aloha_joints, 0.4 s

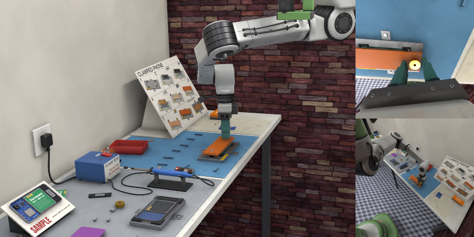R joints -41 89 120 108 -78 -62 97, 701 -61 870, 0 0 -100, 22 -98 0, 39. Torso joints 483. Base. Camera 195 1702 1448, 35 -90 -27, -93 -36 -4
[-0.716, 1.548, 2.100, 1.885, -1.369, -1.077, 1.691, 0.41, 0.483, 0.000, 0.000, 0.000]

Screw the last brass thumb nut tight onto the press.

[-0.738, 1.606, 2.044, 1.940, -1.425, -1.117, 1.691, 0.43, 0.483, 0.000, 0.000, 0.000]
